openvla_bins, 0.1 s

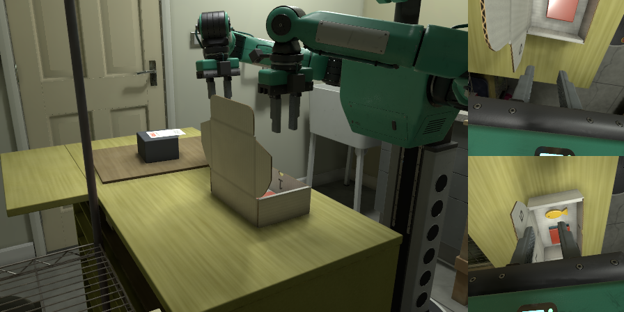R -36 -143 1127, 8 98 20, 87 -17 47, 34. L 110 -66 884, 1 95 32, 87 -17 47, 34. Base. Camera 463, 0 -95 -32

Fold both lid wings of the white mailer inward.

120 131 123 128 128 128 79 119 130 123 129 128 127 79 128 128 128
